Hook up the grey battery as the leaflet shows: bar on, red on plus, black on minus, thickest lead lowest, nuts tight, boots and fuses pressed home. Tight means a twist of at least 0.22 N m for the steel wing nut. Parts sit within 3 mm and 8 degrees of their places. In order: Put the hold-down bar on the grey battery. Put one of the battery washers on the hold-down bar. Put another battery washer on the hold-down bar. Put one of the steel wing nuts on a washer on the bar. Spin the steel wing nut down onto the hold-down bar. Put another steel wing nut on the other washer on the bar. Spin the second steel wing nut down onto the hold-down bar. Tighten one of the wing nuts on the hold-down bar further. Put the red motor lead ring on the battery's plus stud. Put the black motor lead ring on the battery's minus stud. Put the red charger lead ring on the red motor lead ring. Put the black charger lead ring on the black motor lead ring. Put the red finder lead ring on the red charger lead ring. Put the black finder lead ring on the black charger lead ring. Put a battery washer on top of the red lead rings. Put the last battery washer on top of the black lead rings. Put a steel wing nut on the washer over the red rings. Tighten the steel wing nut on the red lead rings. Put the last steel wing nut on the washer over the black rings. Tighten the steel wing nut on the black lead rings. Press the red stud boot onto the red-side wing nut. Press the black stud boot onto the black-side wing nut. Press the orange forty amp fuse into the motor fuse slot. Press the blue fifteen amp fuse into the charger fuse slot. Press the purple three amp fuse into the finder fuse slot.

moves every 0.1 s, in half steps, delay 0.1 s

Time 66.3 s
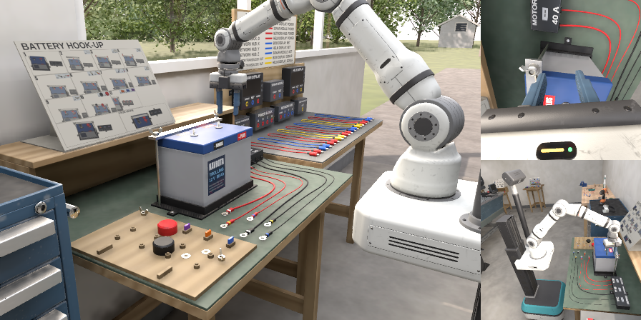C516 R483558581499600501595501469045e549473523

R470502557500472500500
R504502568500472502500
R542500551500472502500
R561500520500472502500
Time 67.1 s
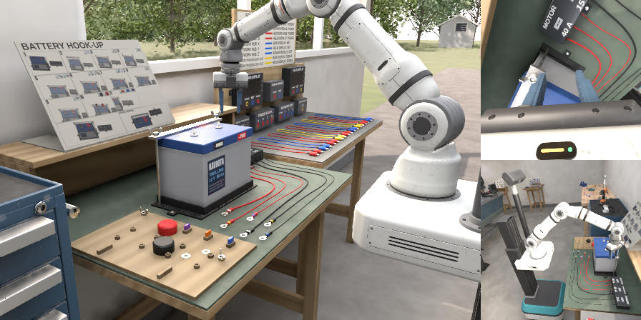C516 R488559588499600501600501508045e552473526

R440502506500472500500
R447502538498472500500
R478502561498472500500
R516502567500472500500
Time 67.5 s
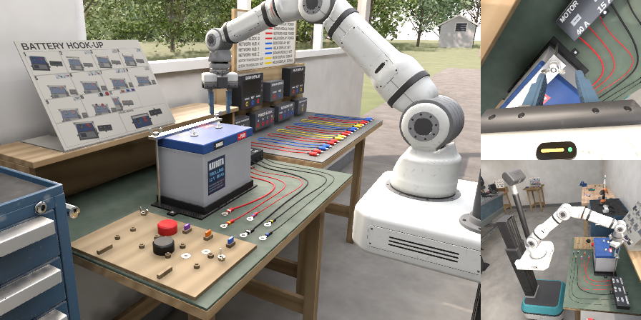C516 R478559589500600500595500532045e544482530

R549500537502472502500
R560498502502474502500
R543498469502474500500
R512498446500472498500
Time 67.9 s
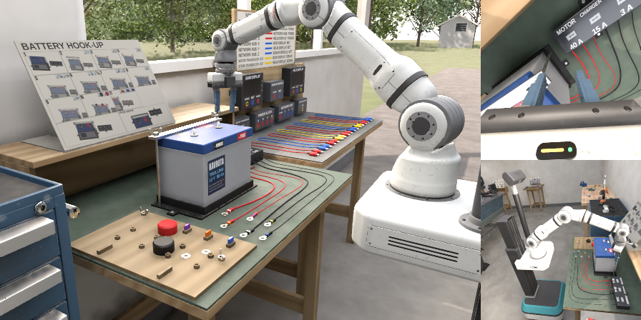C516 R487559595499600500587501550045e550477529

R471500451500472498500
R443500476500472500500
R437500516500472500500
R451502549500472500500
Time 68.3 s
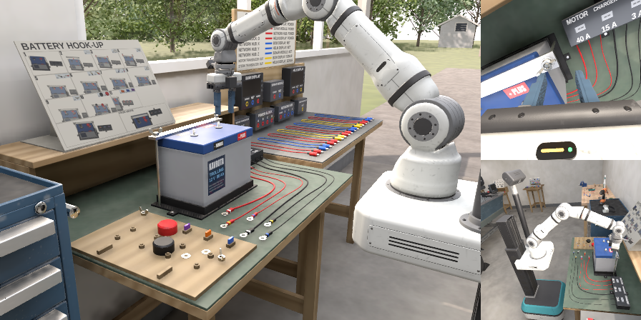C516 R480559588499600500574500567045e545480528

R488502564500472500500
R528502557500474500500
R553498524500474502500
R556498490500472502500
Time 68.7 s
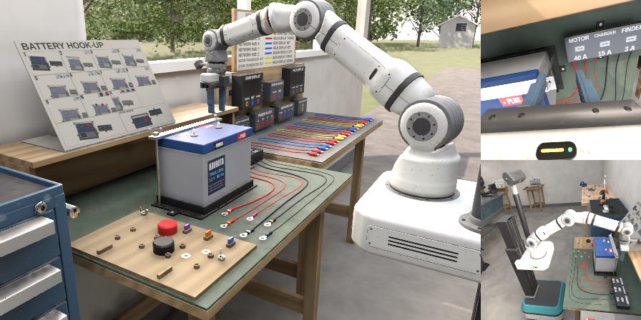C516 R479560599500600500559500581045e546485534

R529498455502472500500
R494498440502472498500
R455500455500472498500
R434500484498472500500
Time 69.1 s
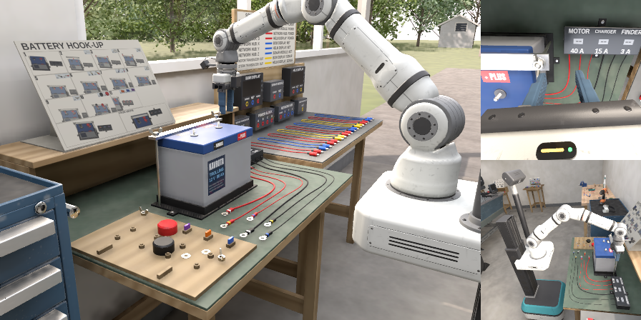C516 R484559592499600501543499590044e548478528

R439502524498472500500
R460502555500472500500
R502502560500472500500
R537500545500474502500
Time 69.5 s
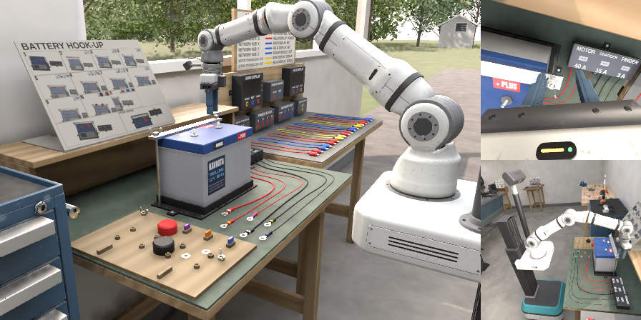C516 R473560595500600500523500597046e541489533

R554500508500474502500
R549498471500472500500
R516498446502472500500
R480498439502474500500
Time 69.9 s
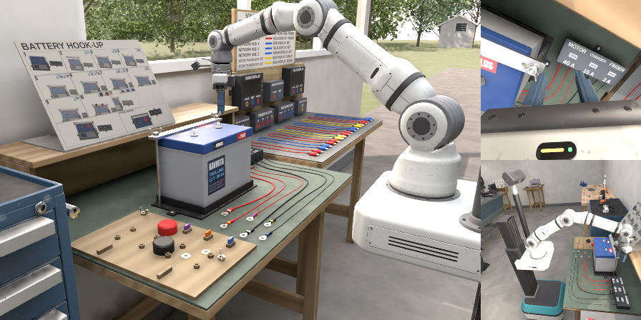C516 R481560598499600500502500600045e546484533

R453500465500484498500
R444500494498494498500
R460502507
R484502504
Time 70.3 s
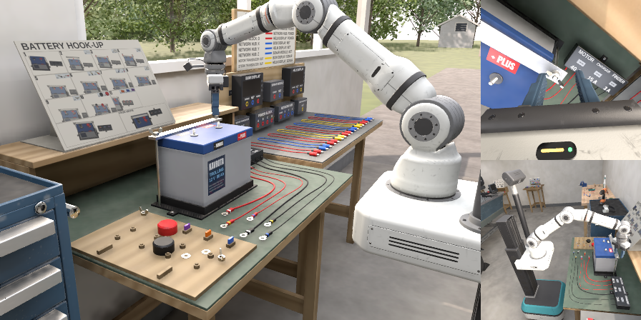C516 R473560591500600500489500599045e541486530

hold
hold
hold
hold
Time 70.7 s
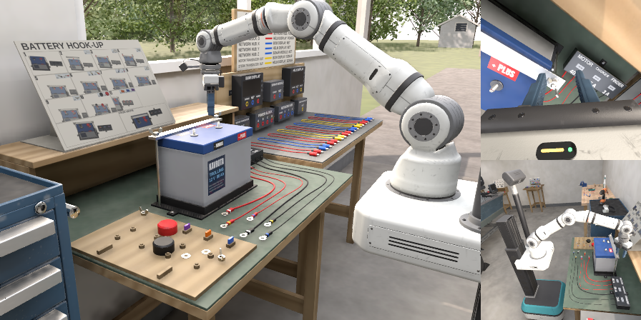C516 R472560591500600500490500599045e541487530

R510504492500500500495
R518508485500500500483
R522506485
R520504489
